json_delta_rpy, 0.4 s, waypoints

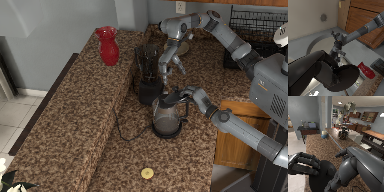R 494 -256 543, -2 49 -87, 100 4 0, 66, tips 16 -9 123, 29 103 125, 6 44 82, -13 41 82. L 481 -173 487, 27 -87 -42, 1 44 -90, 14, tips 17 -31 123, 25 -62 124, 6 -62 124, -13 -57 121. Camera 1142 713 1540, -33 -65 -69, -86 51 -7

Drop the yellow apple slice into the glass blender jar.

{"right": {"position": {"x": 0.1, "y": 0.0, "z": 0.1}, "rotation": {"roll": -0.2, "pitch": -0.2, "yaw": -0.4}, "grip": 0.73, "thumb": {"thumb_x": 0.2, "thumb_y": -1.0, "thumb_z": -0.6}, "index": {"index_x": -0.3, "index_y": -0.2, "index_z": -0.2}, "middle": {"middle_x": 0.0, "middle_y": -0.1, "middle_z": -7.3}, "ring": {"ring_x": -0.1, "ring_y": -1.3, "ring_z": -14.7}}, "left": {"position": {"x": 0.3, "y": 2.7, "z": 0.6}, "rotation": {"roll": 0.3, "pitch": 0.3, "yaw": 0.0}, "grip": 0.00, "thumb": {"thumb_x": 0.0, "thumb_y": -16.0, "thumb_z": -5.0}, "index": {"index_x": -0.9, "index_y": 9.8, "index_z": -3.1}, "middle": {"middle_x": 0.0, "middle_y": 4.8, "middle_z": -1.8}, "ring": {"ring_x": 0.0, "ring_y": 3.0, "ring_z": -2.0}}}
